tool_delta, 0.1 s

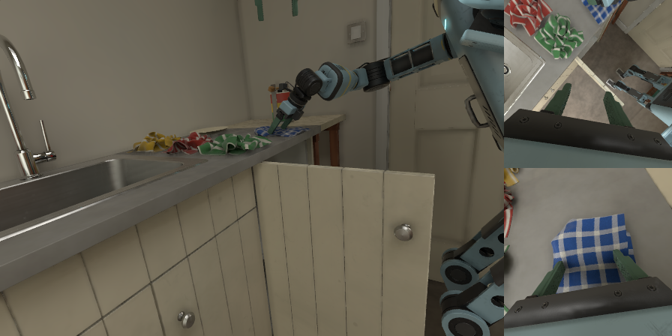R 85 134 1021, -54 74 39, 58 -1 82, 90. L 74 -162 622, 2 96 27, 99 1 -10, 61. Base. Camera 1064, -3 26 96, 99 12 0

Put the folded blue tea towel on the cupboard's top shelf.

R495500505500499500501 L500500500
